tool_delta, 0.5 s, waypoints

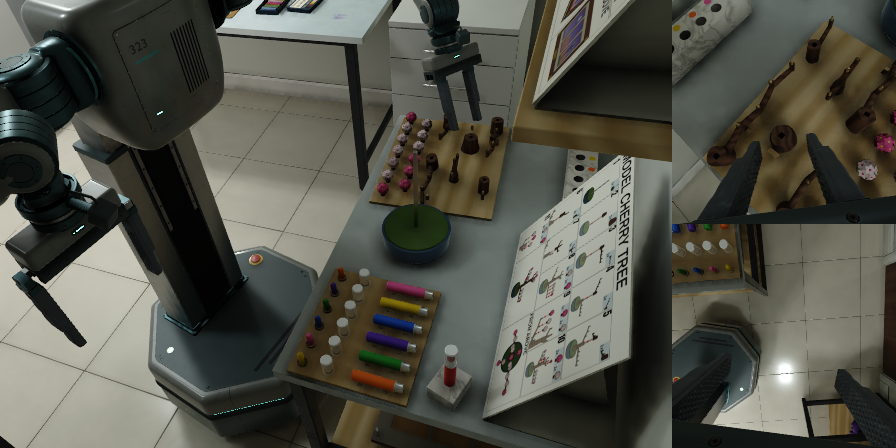R -372 580 465, 0 100 0, -56 0 -83, 128. L 221 788 1098, 20 90 -39, -88 -1 -47, 56. Camera 868, -8 71 70, 99 11 0

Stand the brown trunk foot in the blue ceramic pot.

R501500501 L500498556501499500500
